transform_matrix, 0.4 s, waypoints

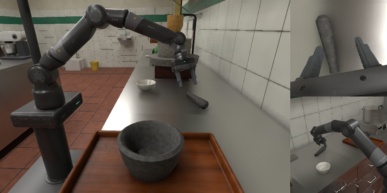R 806 -48 964, 23 -44 -87, -94 -31 -10, 64. Camera 649 -848 1219, -6 92 -37, 100 6 -2
matrix: 0.229 -0.945 0.234 0.806 -0.844 -0.312 -0.435 -0.048 0.484 -0.098 -0.869 0.964; gripper: 0.064

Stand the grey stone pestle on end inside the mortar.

matrix: 0.181 -0.941 0.286 0.825 -0.841 -0.299 -0.450 0.020 0.509 -0.159 -0.846 0.955
